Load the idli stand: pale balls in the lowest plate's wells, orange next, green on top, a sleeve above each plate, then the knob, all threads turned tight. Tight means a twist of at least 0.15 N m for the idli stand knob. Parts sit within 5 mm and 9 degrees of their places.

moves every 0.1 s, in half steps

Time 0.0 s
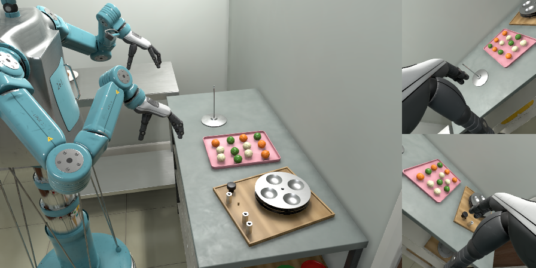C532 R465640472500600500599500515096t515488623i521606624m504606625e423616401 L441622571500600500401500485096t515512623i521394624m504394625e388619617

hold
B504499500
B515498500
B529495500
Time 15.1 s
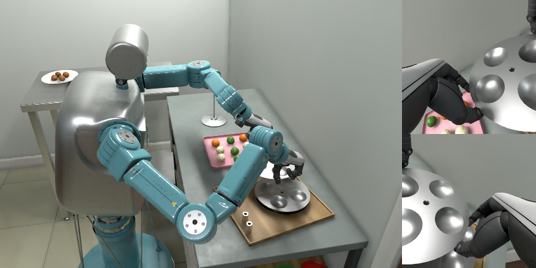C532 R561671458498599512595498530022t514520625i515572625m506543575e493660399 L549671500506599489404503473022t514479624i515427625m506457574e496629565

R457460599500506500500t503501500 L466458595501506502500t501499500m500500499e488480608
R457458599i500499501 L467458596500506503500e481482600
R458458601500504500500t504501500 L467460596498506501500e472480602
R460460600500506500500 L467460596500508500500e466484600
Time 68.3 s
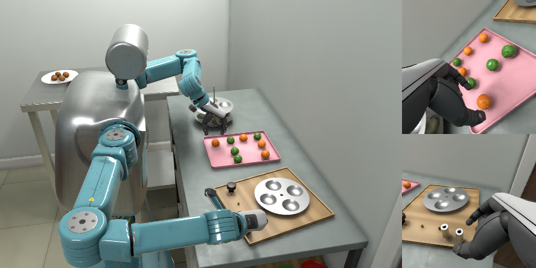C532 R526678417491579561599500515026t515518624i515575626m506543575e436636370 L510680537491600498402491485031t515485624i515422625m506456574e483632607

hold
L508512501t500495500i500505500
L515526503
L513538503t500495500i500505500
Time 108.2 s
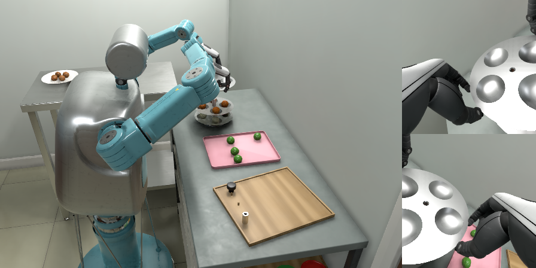C532 R516648568500599512599498515021t513522624i515573625m506543572e497604485 L510648612504599488401502487022t514478624i515427625m507456572e423631640

hold
hold
hold
R500502503500500503500 L497506497498502501500
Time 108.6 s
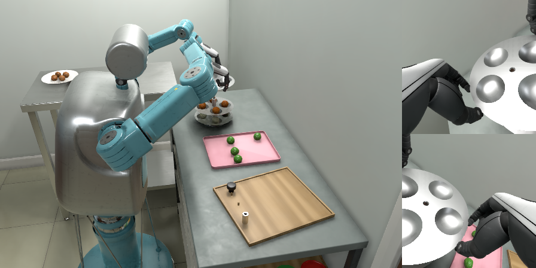C532 R515648569501599512599498515021t513522624i515573625m506543572e496605486 L509648612504599488401502488022t514478624i515427625m507456572e422631640

R500508503498500504500 L499512498498502504500
R500512503 L500514497
R500514503 L499514496
R498514501 L499516496
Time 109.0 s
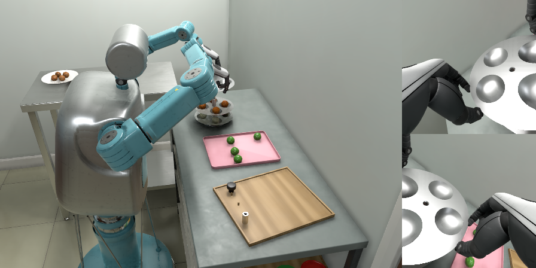C532 R515650569499599511599500515021t513522624i515573625m506543572e496606486 L509650613502599488401500488022t514478624i515427625m507456572e422632640

R498516501e500500503 L499516496
R500516503 L499518496
R500518503 L499520496
R498526501 L499526496
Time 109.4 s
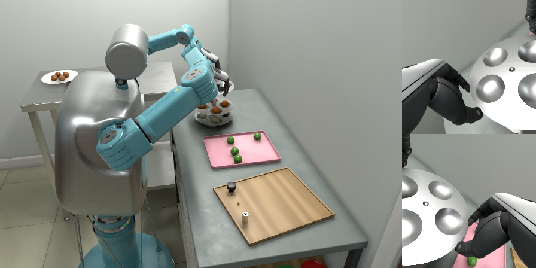C532 R515653569499599511599499515021t513522624i515573625m506543572e496607486 L509654613502599488401500488022t514478624i515427625m507456572e420632640

R498534501 L499534496
R500540503 L499542496
R500544503e514538501 L499546496e492504499
R500536503e513536500 L499536496
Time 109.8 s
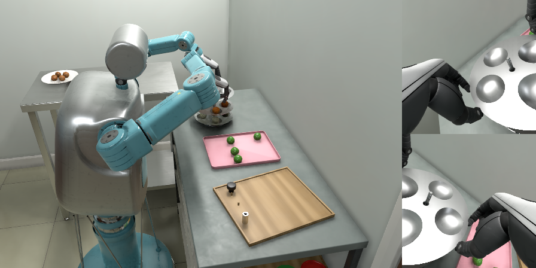C532 R515662569499599511599500515021t513522624i515573625m506543572e498612487 L509662613502599488401500488022t514478624i515427625m507456572e418633640

R500524500 L499524496
L499510496
hold
R500500503
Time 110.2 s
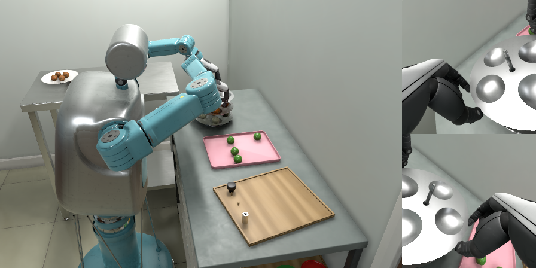C532 R515665569499599511599499515021t513522624i515573625m506543572e499614487 L509665613502599488401500488022t514478624i515427625m507456572e417633640

hold
hold
R500498497t502500500 L498500501t501500500i501500500
R501498489t502499500i500500501m500500501 L498500507t501503500i500498500m500500501
R503496485t501497500i500502501m500500502 L497498513t501506500i500495500
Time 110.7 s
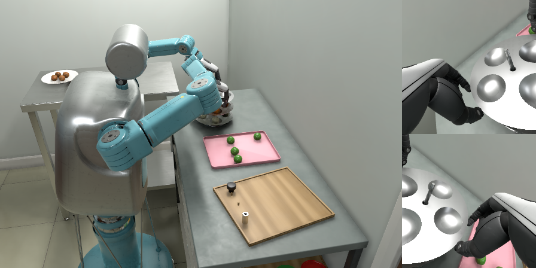C532 R515665568499599511599499515022t514522624i515573625m506543572e500614486 L509665613502599488401500488023t515479624i515426625m507456573e417633640

R502494483 L497494515t501506500i500495500m500500502
R502482483t500498500 L497484518
R502468480 L499470514
R505452468501500502500 L502452496
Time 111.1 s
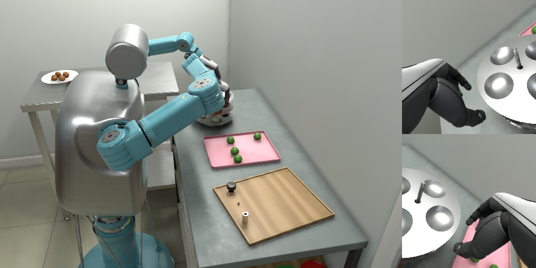C532 R515662564499599511599500515025t515519624i515575626m506543574e502612482 L509662617502599488401500488030t515484624i515422625m507456574e416633640

R505444449504500502500 L507440471
R505460421508500501500e530476414 L514452435503498500500
R506484397511500501500e537488384 L521474405504498502500
R509498384513500503500e534500371 L524486393504498502500e586492492
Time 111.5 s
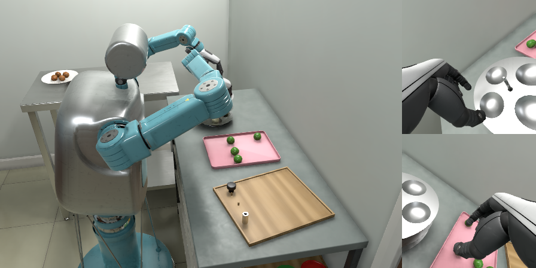C532 R517654549499599517599499515025t515519624i515575626m506543574e507608465 L511653605502599489401500488031t515485624i515422625m507456575e427632640

R508502383511500504500e523508367 L525490392506500501500e591484485
R506500384511500504500e512512369 L524492393506500501500
R506500384513500503500e501520365 L522498391
R508500383513500503500e489526360 L524512393503498500500
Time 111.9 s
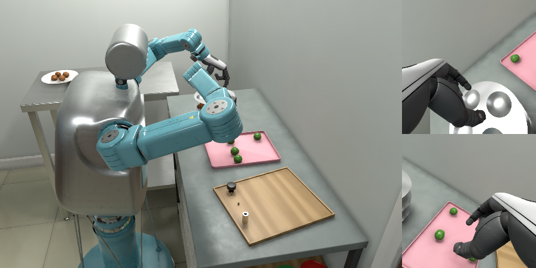C532 R518653528497597525599499515025t515519624i515575626m506543574e510610437 L516651585501600492401500487031t515485624i515422625m507456575e446628635

R508502383511500504500e474530361 L523524396506498501500
R508504383511500504500e459534361 L520540401506498501500
R509510384513500503500e443542361 L519554407506500501500
R507516386513500503500e427548366 L517568416
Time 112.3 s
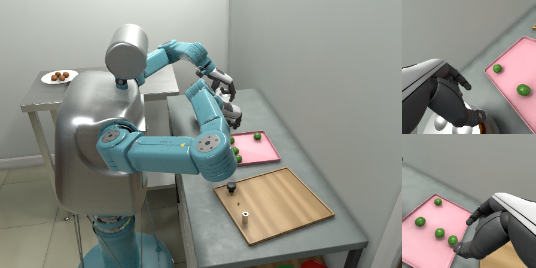C532 R519654504495594534599500515025t515519624i515575626m506543574e502618407 L520658564500600496401500486031t515485624i515422625m507456575e466628625

R507520386511500501500e410550374 L516574422503498500500
R506526387510500502500e395548384 L513576427503498500500
R507532388511500504500 L511574431504500499500
R510536389513500503500 L510556448503500500500
